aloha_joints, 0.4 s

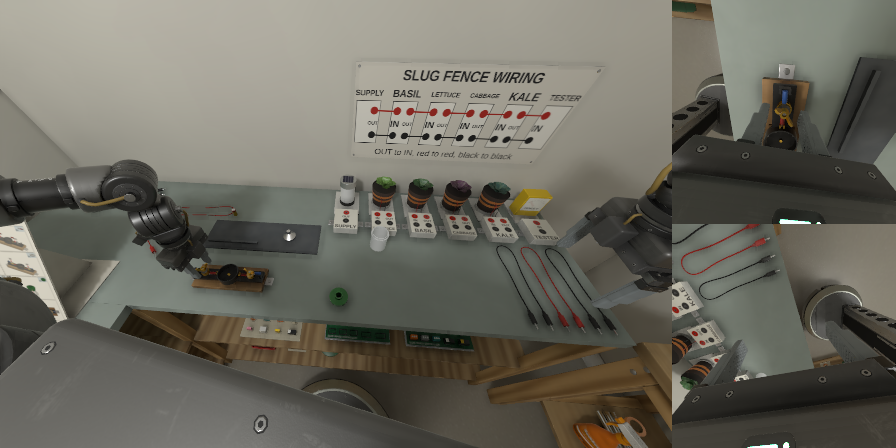R joints 137 49 -128 124 -74 25 -116, 428 -354 271, 0 0 -100, -100 -7 0, 110. L joints 96 77 -112 123 -75 -8 47, 352 471 62, 0 0 -100, 100 3 0, 40. Torso joints 775. Base. Camera 126 19 618, 64 16 -75, 24 -97 0
[1.673, 1.338, -1.960, 2.151, -1.313, -0.136, 0.820, 0.37, 2.398, 0.858, -2.227, 2.159, -1.295, 0.431, -2.023, 1.00, 0.775, 0.000, 0.000, 0.000]

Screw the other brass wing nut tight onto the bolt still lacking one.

[1.686, 1.338, -1.980, 2.150, -1.304, -0.138, 1.385, 0.00, 2.404, 0.856, -2.231, 2.159, -1.293, 0.435, -2.023, 1.00, 0.774, 0.000, 0.000, 0.000]
